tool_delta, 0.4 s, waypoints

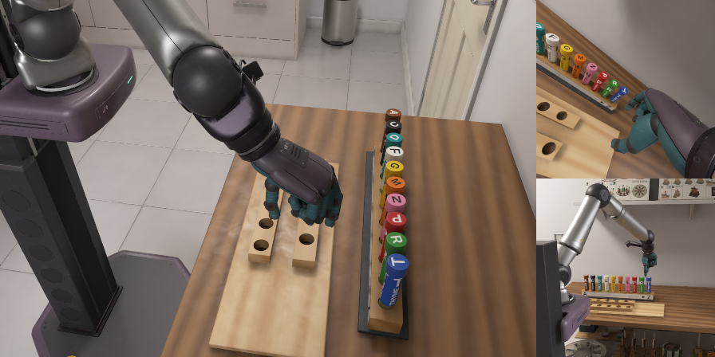R 46 470 466, 0 100 0, 98 0 -19, 42, tips 15 8 125, 15 85 125, 6 44 74, -10 40 66, -21 39 59. Base. Camera 685, 0 65 76, 100 1 0

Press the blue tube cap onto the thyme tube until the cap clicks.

done
